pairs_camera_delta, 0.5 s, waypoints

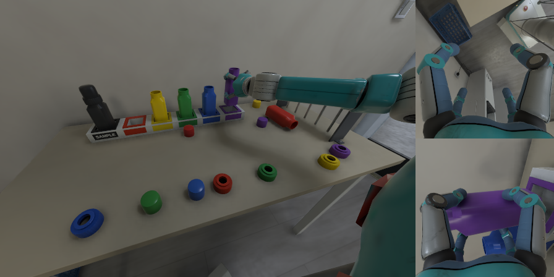R 108 -225 585, -27 -37 89, -62 77 13, 74, tips 0 -45 123, 43 0 123, 0 43 123, -42 0 123. L -425 46 -37, 0 79 61, 81 -36 47, 100, tips 0 57 123, 57 0 123, 0 -57 123, -57 0 123. Base. Head -36 38. Camera 339, 0 -79 -62

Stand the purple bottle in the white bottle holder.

R: position x=+0 y=+40 z=+29 rotation rx=+0.7 ry=+0.5 rz=-0.6 grip=-15 thumb thumb_x=+0 thumb_y=+19 thumb_z=-4 index index_x=-31 index_y=+3 index_z=-9 middle middle_x=+0 middle_y=-32 middle_z=-9 ring ring_x=+30 ring_y=+3 ring_z=-9 | L: position x=+0 y=+0 z=+0 grip=+1 thumb thumb_x=+0 thumb_y=+0 thumb_z=+0 index index_x=+0 index_y=+0 index_z=-1 middle middle_x=+0 middle_y=+0 middle_z=-1 ring ring_x=+0 ring_y=+0 ring_z=-1 | head pan=+0.0 tilt=-0.2
